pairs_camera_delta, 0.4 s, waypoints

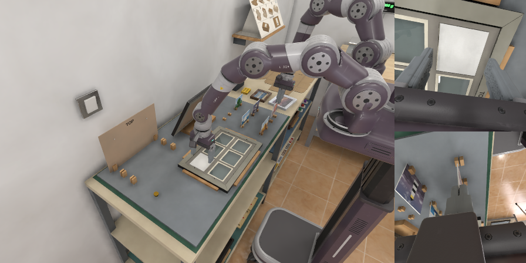R 446 -167 1260, -17 89 42, 82 37 -44, 1. L 21 102 996, 0 78 62, -81 -36 46, 80. Base. Camera 758, 0 -79 -62

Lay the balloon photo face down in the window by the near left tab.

R: position x=-1 y=-4 z=-3 rotation rx=-0.2 ry=-0.3 rz=+0.0 grip=-1 | L: position x=+1 y=-3 z=-2 rotation rx=-0.1 ry=+0.2 rz=+0.2 | base forward=+0 left=+0 turn_left=+0.0
